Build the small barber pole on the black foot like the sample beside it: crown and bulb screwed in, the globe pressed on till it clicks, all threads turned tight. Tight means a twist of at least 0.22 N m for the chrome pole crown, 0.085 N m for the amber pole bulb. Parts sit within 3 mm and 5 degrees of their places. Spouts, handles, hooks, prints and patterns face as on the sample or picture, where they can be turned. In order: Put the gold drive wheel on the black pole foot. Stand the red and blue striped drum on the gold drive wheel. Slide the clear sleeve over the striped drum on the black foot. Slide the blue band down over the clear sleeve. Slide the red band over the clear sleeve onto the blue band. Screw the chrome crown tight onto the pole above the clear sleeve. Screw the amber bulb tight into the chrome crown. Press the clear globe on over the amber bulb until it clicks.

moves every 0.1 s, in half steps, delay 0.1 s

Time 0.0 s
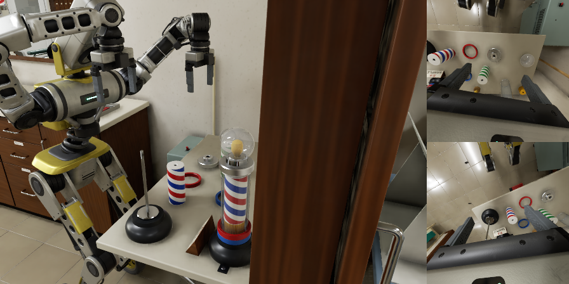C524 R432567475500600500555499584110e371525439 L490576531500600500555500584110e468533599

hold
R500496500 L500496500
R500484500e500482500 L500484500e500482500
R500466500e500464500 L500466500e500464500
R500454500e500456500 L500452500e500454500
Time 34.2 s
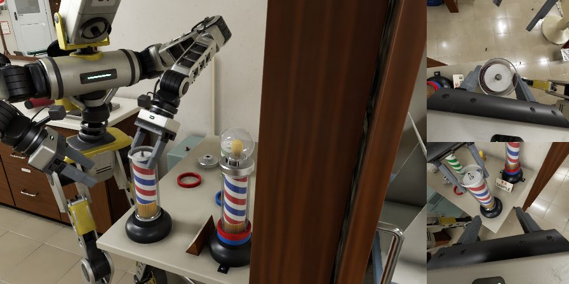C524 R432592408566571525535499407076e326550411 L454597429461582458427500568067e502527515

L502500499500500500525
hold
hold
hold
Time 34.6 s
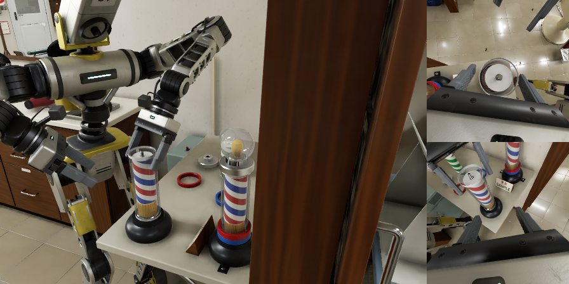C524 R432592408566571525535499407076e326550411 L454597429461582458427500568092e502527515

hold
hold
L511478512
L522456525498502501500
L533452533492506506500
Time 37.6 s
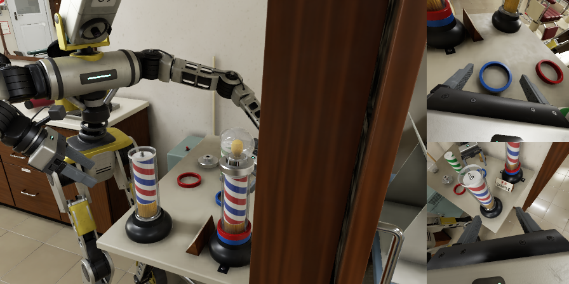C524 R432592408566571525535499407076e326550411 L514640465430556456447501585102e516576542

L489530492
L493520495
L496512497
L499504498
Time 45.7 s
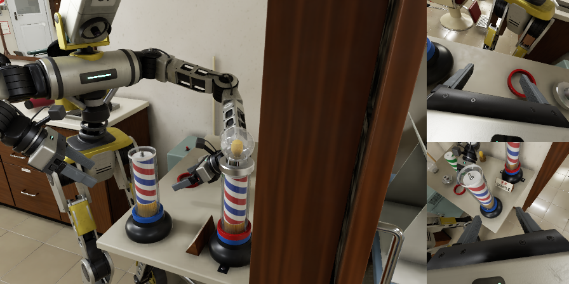C524 R432592408567571525535499406076e326549411 L476636476425556535542501591102e511573521

L527516574500546500500e503496505
L517510547500530500500
L509506527500516500500
L504502512
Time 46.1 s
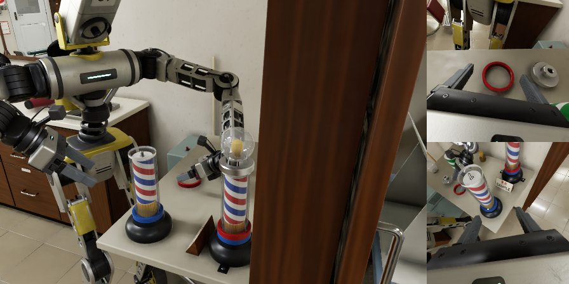C524 R432592408566571525535499407076e326549411 L481639490438556555567501574102e512573523

L500500504502502499500
L500500500
hold
L500504500
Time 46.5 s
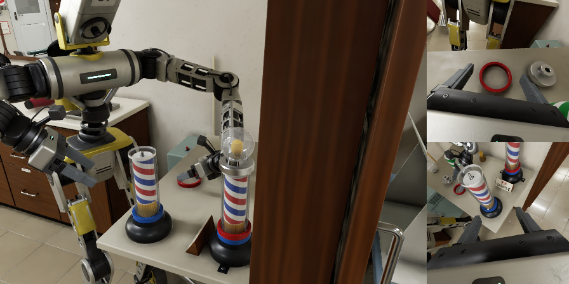C524 R432592408566571525535499406076e326549411 L481639491439556557568500573102e512573523

L494516505
L489530510
L488534511
L488528508
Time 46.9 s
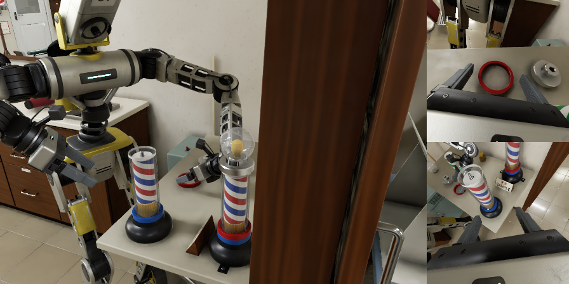C524 R432592408566571525535499407076e326549411 L480643492439556557568500573102e511574523

L494518505
L497510504
L498504501
hold
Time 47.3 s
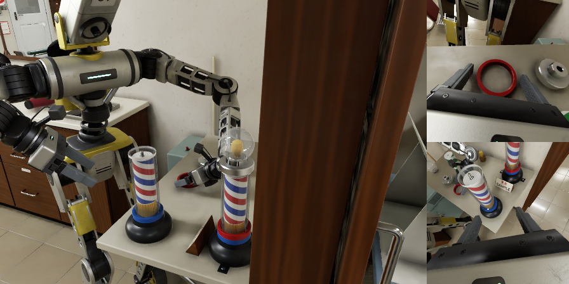C524 R432592408566571525535499407076e326549411 L478647493439556557568500573102e511577523

hold
L500500500500500500460
L500500500500500500460
L500500500500500500460
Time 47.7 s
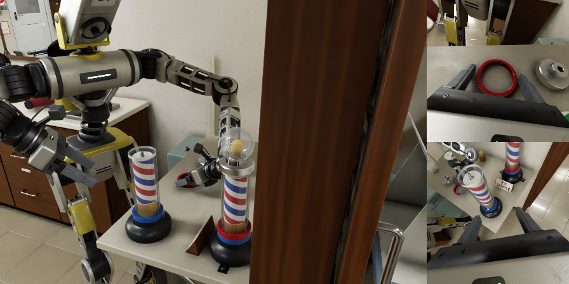C524 R432592408566571525535499407076e326549411 L478647493439556557568500573083e511577523

L500500500500500500490
L500500500500500500490
L500500500500500500490
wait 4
L498474496
L498448492500498500500
L491426478498490501500
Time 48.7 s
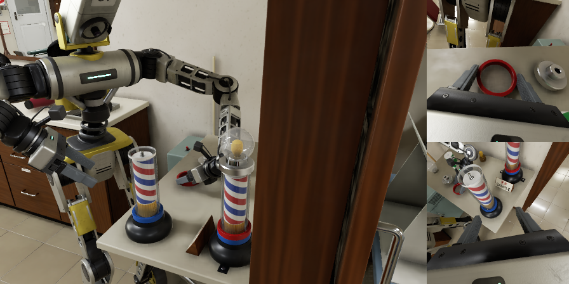C524 R432592408566571525535499407076e326549411 L478643493439556556568500573082e511576524

L484414463500484500500e510458506
L481408454500482500500e507454501
L480408452501482502500e504458498
L480410452501480502500e503464496
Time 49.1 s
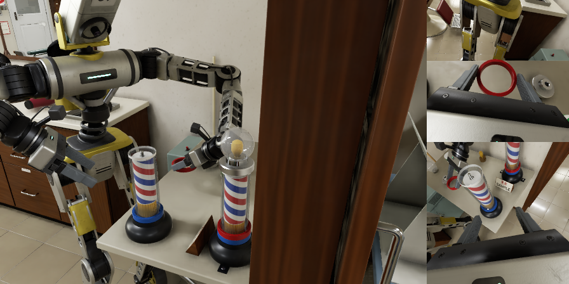C524 R432592408566571525535499407076e326549411 L475625485433557549559500581082e513567525

L479410450500478500500e501460493
L477412447500478500500
L476414445501478502500
L476420440501476502500
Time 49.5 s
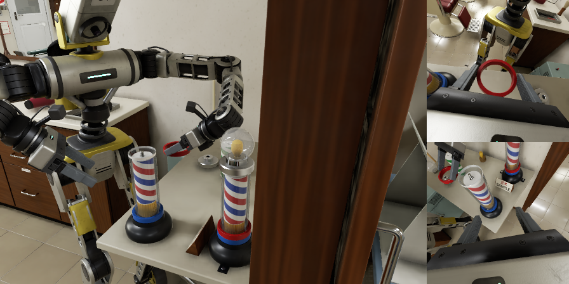C524 R432592408567571525535499406076e326549411 L470605474427556538546500589082e514559524

L473422435500474500500
L471426430500472500500e488468477
L470432423498468501500e486466473
L469444417498466501500
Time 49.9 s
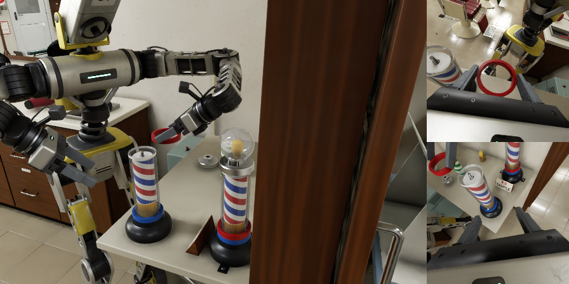C524 R432592408566571525535499407076e326549411 L464589459420556523527500596082e512552519

L468456415500466500500
L466474412500464500500
L467490414498466501500
L474506428499472503500
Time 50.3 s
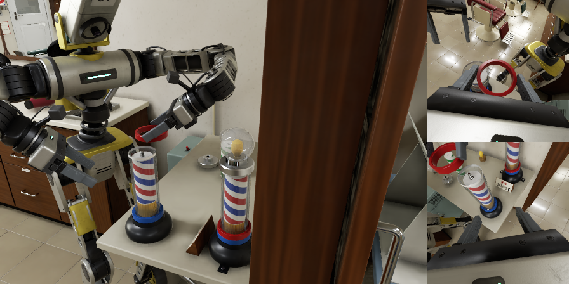C524 R432592408566571525535499406076e326549411 L457581441417556502502500600082e508548513

L482518447498478501500e489502483
L489520470500486500500
L496516488
L501510497500498500500
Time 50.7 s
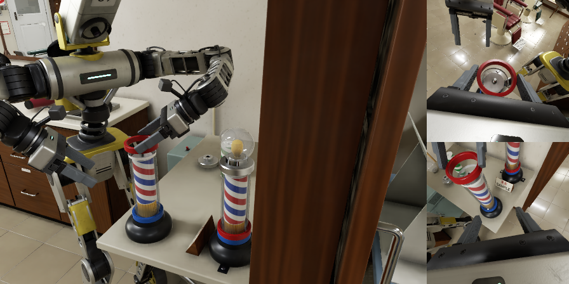C524 R432592408566571525535499407076e326549411 L453584431417555490488500599082e505549508

hold
hold
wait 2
L500502500
L500506500
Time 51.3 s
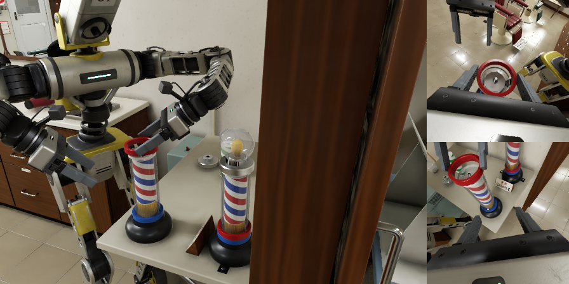C524 R432592408566571525535499407076e326549411 L453585431417556490488500599082e505549508

L500508500
L500510500
L500512500
L500512500
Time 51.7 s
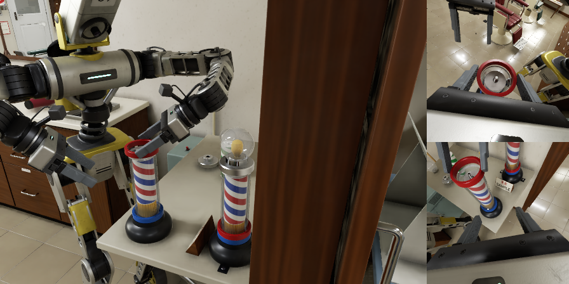C524 R432592408566571525535499406076e326549411 L454587431417556490488500599082e505550508

hold
hold
hold
L500528500
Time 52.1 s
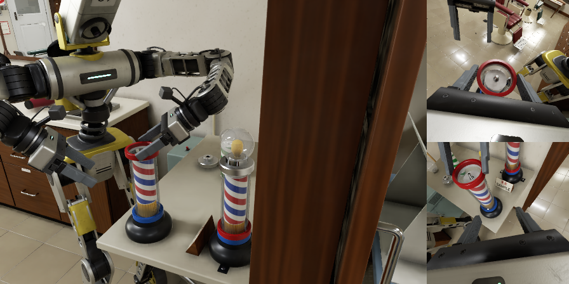C524 R432592408566571525535499406076e326549411 L454588431417556490488500599082e505551508

L500560500
L500588500
L502604499
L500612500e491556491
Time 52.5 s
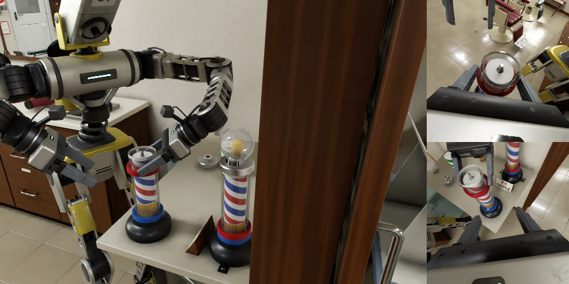C524 R432592408566571525535499406076e326549411 L453602431417555490488500599082e505557507

L500610500e486552485
L500594500
L500574500
L500552500
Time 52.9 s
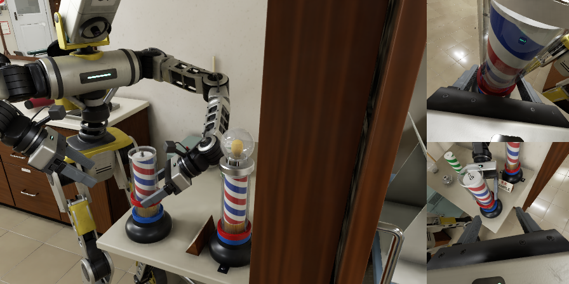C524 R432592408566571525535499406076e326549411 L454624431417555490488500599082e503569505

L500534500
L500520500
L500512500499500498520
hold
